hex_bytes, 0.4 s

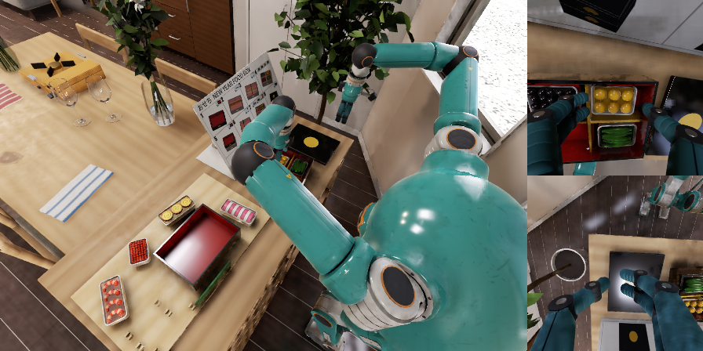R 325 633 773, 0 100 -1, -44 0 -90, 13, tips 0 -16 145, 12 15 147, -12 15 147. L 92 718 639, 6 100 7, 44 -9 89, 74, tips 0 46 146, 12 -45 146, -12 -44 147. Base. Camera 777, 4 79 61, 100 -4 0

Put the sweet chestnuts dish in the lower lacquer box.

800800800800800800E568008008008008008008008008007FD8007F17DF7F87FF68F8007F8801800800800800800800800800800
